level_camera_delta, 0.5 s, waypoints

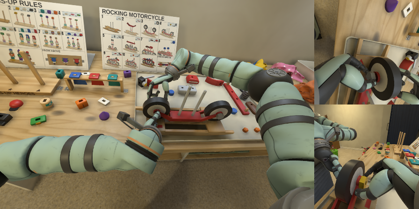R 44 354 342, -1 70 -72, -100 -7 -6, 24, tips 13 14 104, 13 64 105, 6 37 62. L 45 359 275, 39 5 92, 13 -99 -1, 8, tips 14 -25 104, 13 -54 105, 6 -37 52. Base. Head -25 31. Camera 453, 9 73 68, 99 -13 0

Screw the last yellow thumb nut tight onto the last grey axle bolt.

R502501500498502543499t500500500i500500500m500500500 L500501500502501471492t501471486i505529486m500500500 B500500500 E501500
